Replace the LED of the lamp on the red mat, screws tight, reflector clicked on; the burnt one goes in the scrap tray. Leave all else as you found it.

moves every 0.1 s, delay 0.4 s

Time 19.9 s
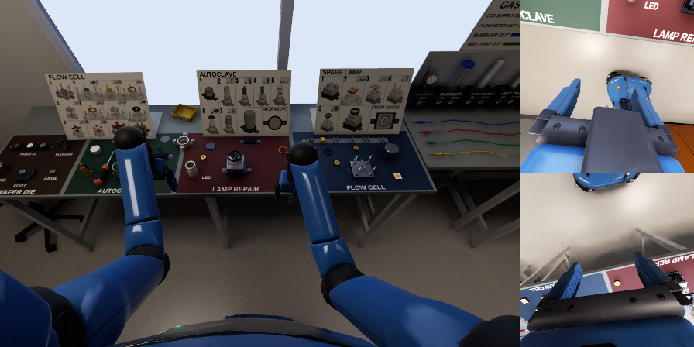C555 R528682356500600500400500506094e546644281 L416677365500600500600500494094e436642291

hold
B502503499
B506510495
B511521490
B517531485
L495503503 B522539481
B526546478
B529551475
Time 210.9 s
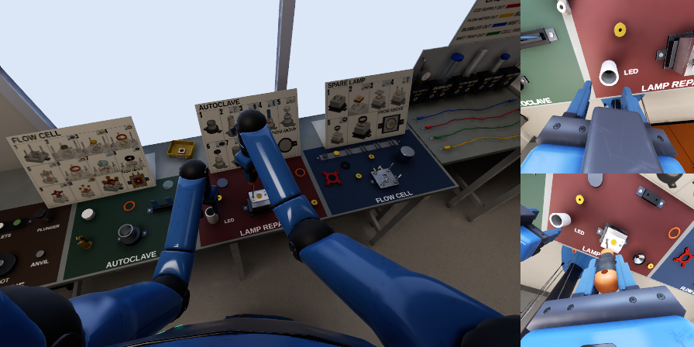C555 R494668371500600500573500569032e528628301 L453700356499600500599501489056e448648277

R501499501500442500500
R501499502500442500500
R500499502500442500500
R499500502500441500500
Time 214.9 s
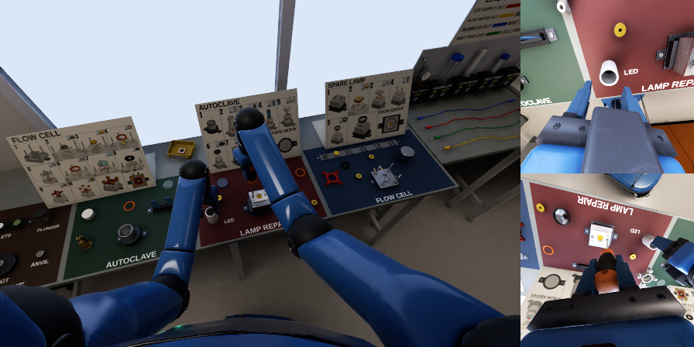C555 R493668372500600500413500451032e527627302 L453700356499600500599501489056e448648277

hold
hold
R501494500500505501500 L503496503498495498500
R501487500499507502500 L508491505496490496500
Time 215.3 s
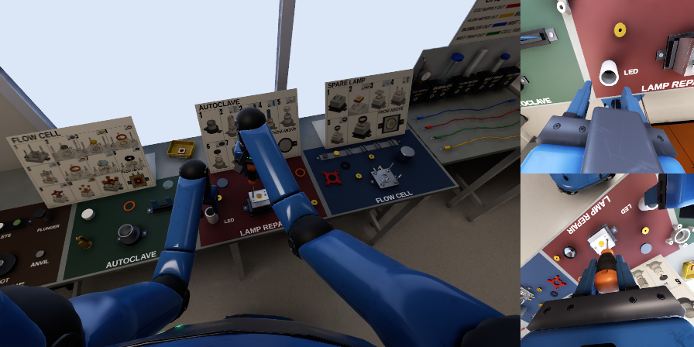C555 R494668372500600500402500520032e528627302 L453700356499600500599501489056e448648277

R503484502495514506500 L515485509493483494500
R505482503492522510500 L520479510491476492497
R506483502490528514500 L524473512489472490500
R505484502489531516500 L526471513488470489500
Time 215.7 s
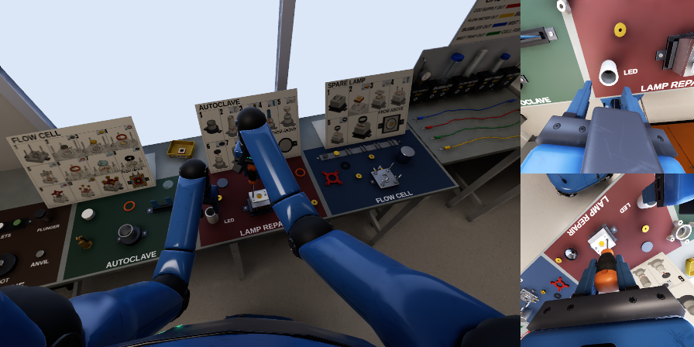C555 R495668372500600500403500523032e528627302 L454699356500600499600499493056e448648277

R505485504489532518500 L527470514488469489500
R505487506490532520500 L527470514488468489497
R508478509490533520500 L526470516488468489500
R509480512490534520500 L526471518488468488500
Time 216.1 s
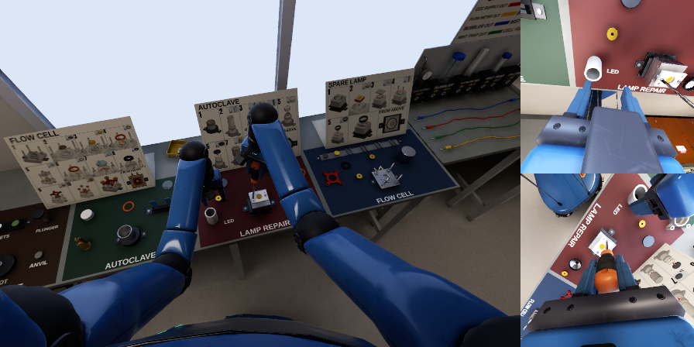C555 R497668372488599491412494548032e532626302 L462691360514598488596489527056e449643287

R510502507488532519500 L526472520488468488500
R509509506488530517500 L526473521487468489497
R508510506490527515500 L524474520488470490500
R505512505491523512500 L521476517490474491500
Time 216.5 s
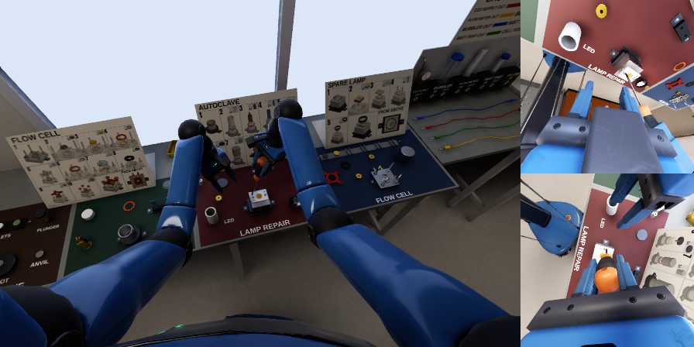C555 R500664376462592488443487581033e540626307 L474678369538591482570485570050e449637301

R503508503493516508500 L515482512493481493500
R502502502496510505500 L509488507495488495500
R502500501499505503500 L504494503498494497500
L501498501500498499500
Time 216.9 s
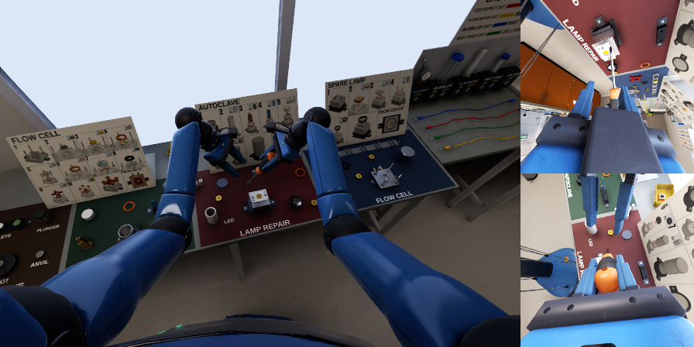C555 R503665380436577497488493599032e549631302 L485667378559580489527493596047e448634306

R500500499500500500500
hold
L501501499500500500500
L505506498500500499500
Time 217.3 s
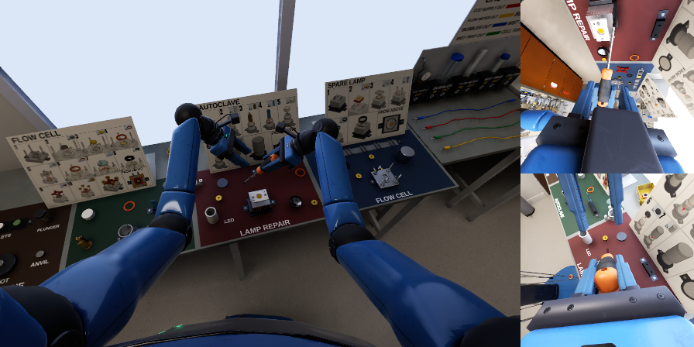C555 R505667381429571504506500600032e551634300 L490661382566575496506500600047e449633307

L510512498499499498500
L515516498499499498500
L518519498499499498500
L518520498
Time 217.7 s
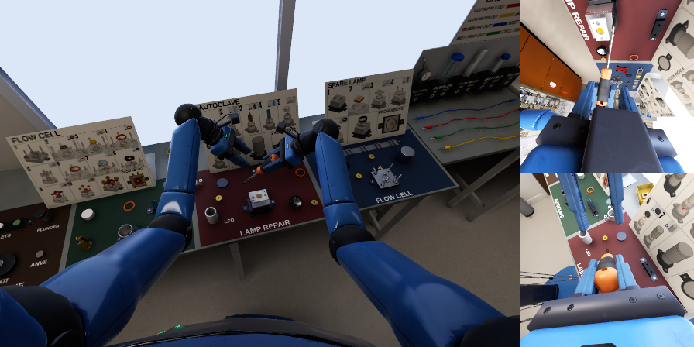C555 R505667381429571504506500600032e551634299 L490661382567575496506500600047e449633306

L517518498500500499500
L515514498
L511511499
L506507499
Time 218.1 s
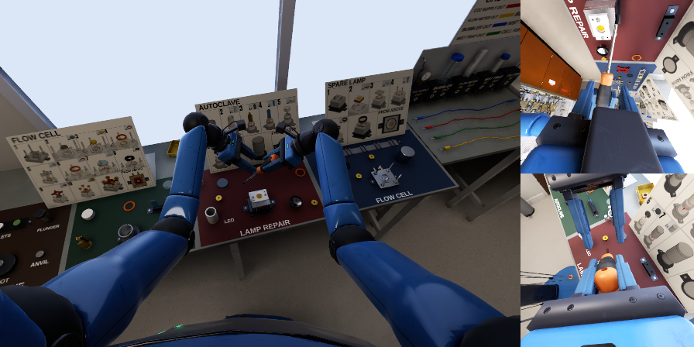C555 R505667381429571504506500600032e551634299 L497668382569572496505501600047e451635305

hold
hold
L500499500500500500460
L500499500500500500460
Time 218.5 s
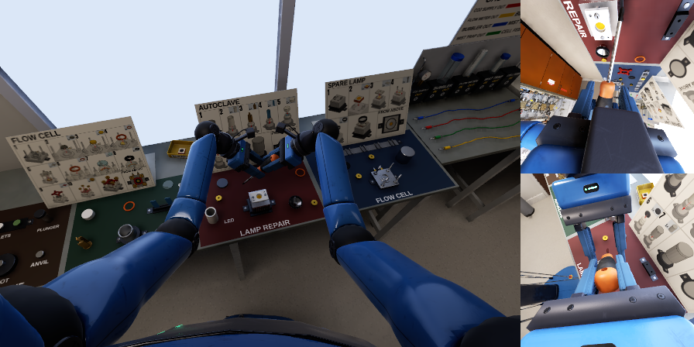C555 R505667381429571504506500600032e551634299 L503675381569572496505501600047e453635304

L500499500500500500460
hold
hold
L500500499500500500469
hold
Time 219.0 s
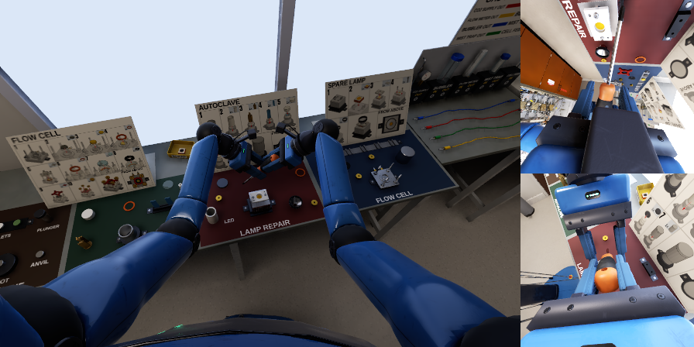C555 R505667381429571504506500600032e551634299 L504676381569572496505501600047e453635304

hold
hold
hold
hold
hold
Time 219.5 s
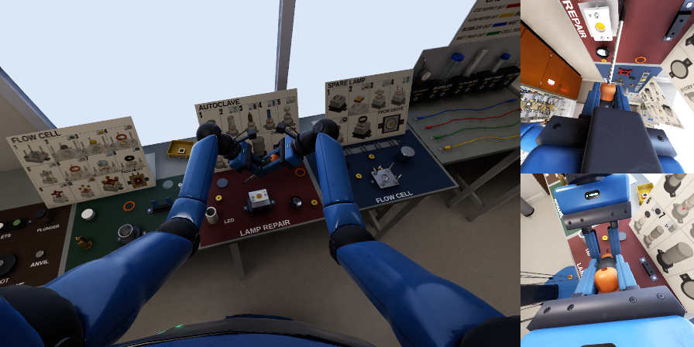C555 R505668381429571504506500600032e551634299 L504676381570572496505501600027e453635304

R500499500500500500518
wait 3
L500499500
hold
R503497499
R508492499
R515485499
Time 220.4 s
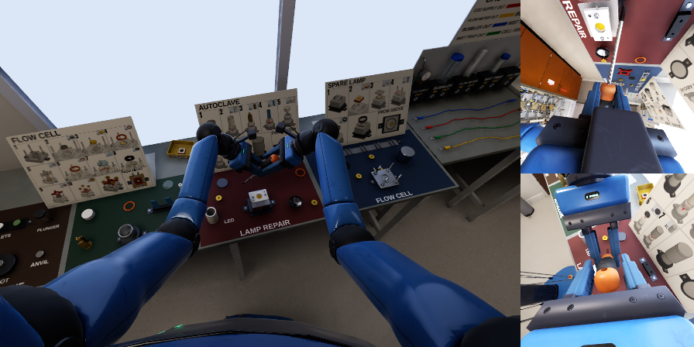C555 R505667381430571504506500600050e551634299 L504676381569572496505501600027e453635304

R522478498
R523477498
R518482499
R510489499
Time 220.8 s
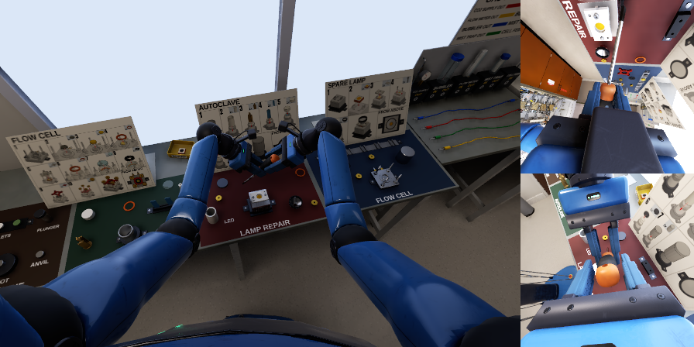C555 R507665381430571504506500600050e552634299 L504676381569572496505501600027e453635304

hold
R500499500
hold
hold
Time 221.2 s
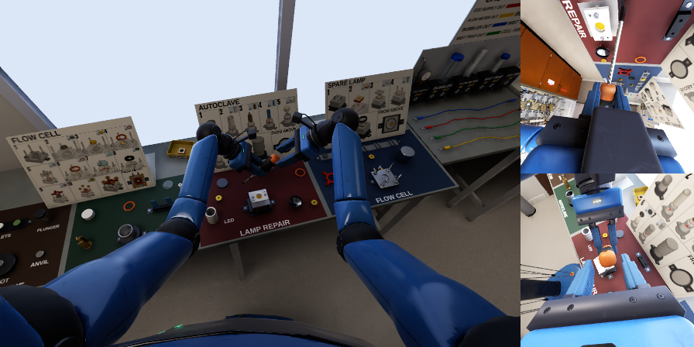C555 R516656381429571504506500600050e555633300 L503676381569572496505501600027e453635304

L492500501502501501500
R500500500500499500500 L481502503504503503500
R501503499501496499500 L468504505507505504500
R502507497503491497503 L457506507509506505500
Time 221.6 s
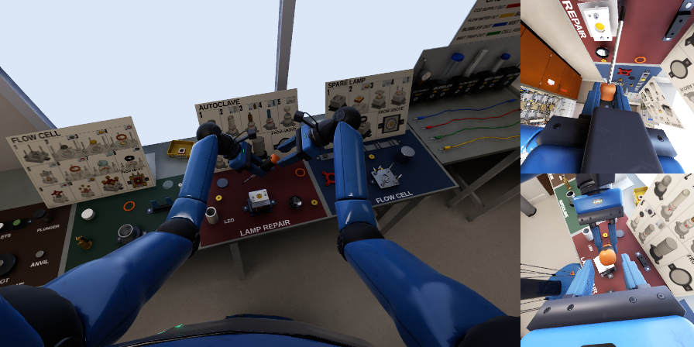C555 R516656380430571504506500600050e556633300 L504676381569572496505501600027e453635304

R504512496506485495500 L451507507510507506500
R507517495509479493507 L448507507511507507500
R509521494511475491500 L448507506510508507500
R511523493511472490510 L448507504510508507500
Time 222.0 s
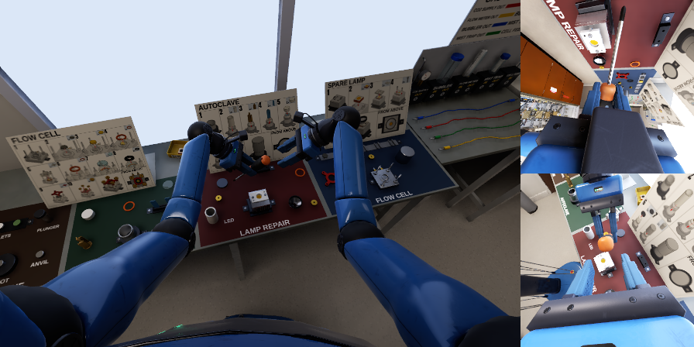C555 R517657380430572502501499600050e555633301 L493677383566575498510493599027e450635304

R512524493511470490500 L448506502510508508500
R511524493512470490503 L448507500509509508500
R511524494512470490500 L448507497509510508500
R512525494512470490503 L447507495509510509500
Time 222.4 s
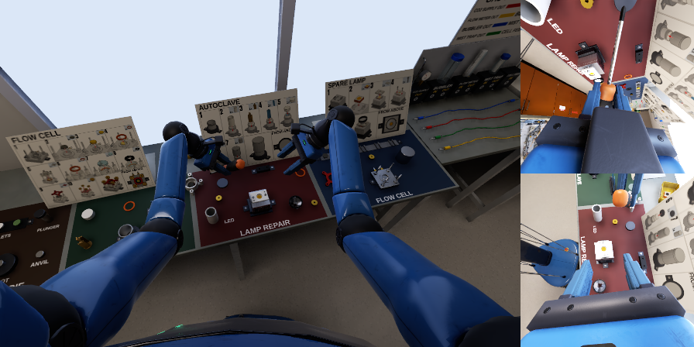C555 R520665378440580490467487594060e555630304 L470680386558581503523480595027e444635304

R512524495512471490500 L447506493508509509500
R512524495512471490503 L448506491507510509500
R512523497512470490500 L449507489507510510500
R512523497512470490500 L450507487506510510500
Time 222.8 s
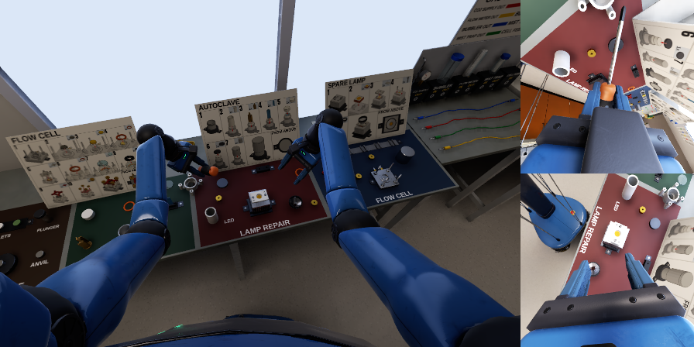C555 R525676375460590482427481566066e552628306 L447684386549587508539470587027e436635303

R511526497512470490500 L450507484505511509500
R510528498512472491504 L450506482505512509500
R509531498510476492500 L451507480504512510500
R507534498507482494500 L452507478504512510500
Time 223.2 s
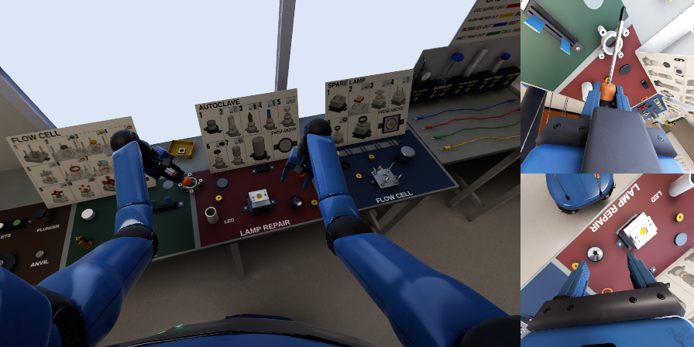C555 R531687374482597486404485523069e549631303 L424687382538592512556467576027e430636300

R504528499504490496500 L453506476503512510500
R502519500502496499500 L454507474502512510500
R501510500501499500500 L455507473502512510500
L457506471501512510500
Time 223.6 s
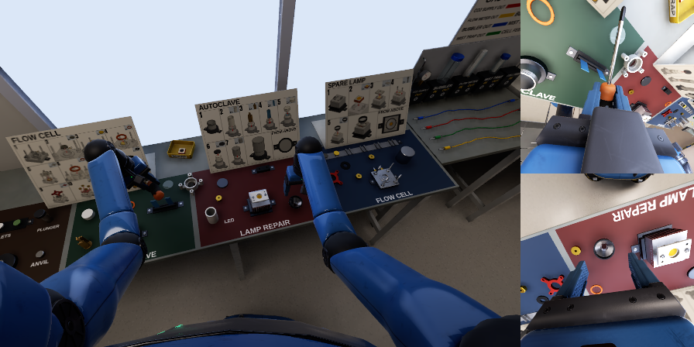C555 R535700373498600497402498482073e547636296 L402690374527595512573471562027e424637297

L458506468500512510500
L459507466500513510500
L460506466500513510500
L463508467499512509500
